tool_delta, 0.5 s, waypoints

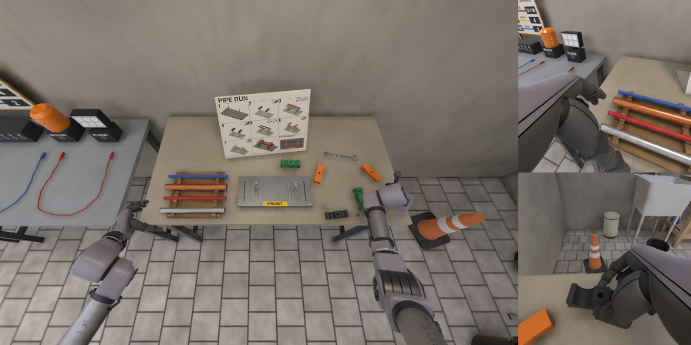R 587 806 305, 11 86 49, 93 9 -37, 12, tips 13 28 124, 22 66 125, 5 44 68, -11 40 60, -27 37 55. L -381 684 175, 41 85 34, 64 0 -77, 96, tips 15 12 123, 26 -105 124, 5 -106 125, -16 -106 122, -40 -102 103. Base. Head 0 63. Camera 853, 0 89 45, 100 0 0

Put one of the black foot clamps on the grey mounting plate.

R525471421495501508488t505523493i498478492m500500495r500501496l500501497 L500500500
